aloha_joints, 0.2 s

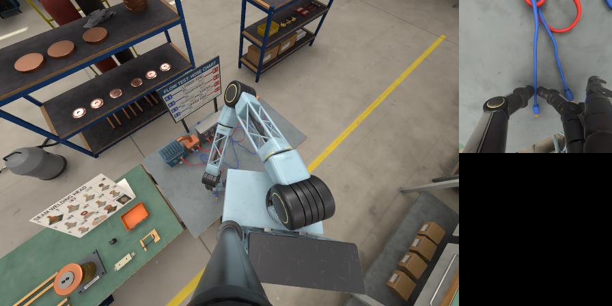R joints -22 94 37 126 49 -53 66, 184 330 40, 1 -1 -100, 14 -99 1, 2, tips 0 -14 177, 30 106 171, 0 12 179, -30 102 173. Torso joints 898. Base. Head 5 68. Camera -2 209 1174, 38 4 -92, 10 -100 0
[-0.382, 1.639, 0.638, 2.203, 0.850, -0.929, 1.160, 0.01, 0.000, -0.014, 0.177, 0.030, 0.106, 0.171, 0.000, 0.012, 0.179, -0.030, 0.102, 0.173, 0.898, 0.000, 0.000, 0.000, 0.095, 1.179]

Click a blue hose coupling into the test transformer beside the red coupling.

[-0.383, 1.639, 0.639, 2.204, 0.850, -0.930, 1.160, 0.00, 0.000, 0.010, 0.165, 0.030, 0.108, 0.171, 0.000, -0.022, 0.160, -0.030, 0.098, 0.175, 0.898, 0.000, 0.000, 0.000, 0.093, 1.178]
